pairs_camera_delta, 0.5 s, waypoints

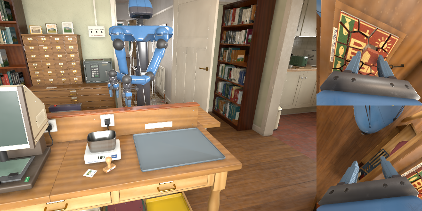R -433 -94 1881, 0 94 33, 93 12 -34, 65. L -253 0 1604, 0 94 34, 43 31 -85, 49. Base. Camera 642, 0 -94 -34

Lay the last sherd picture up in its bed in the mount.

R: position x=-1 y=+0 z=+2 rotation rx=+0.3 ry=-0.3 rz=+0.1 | L: position x=-2 y=+25 z=+4 rotation rx=-0.4 ry=+0.1 rz=+0.3 grip=-9 | base forward=+0 left=+0 turn_left=+0.0
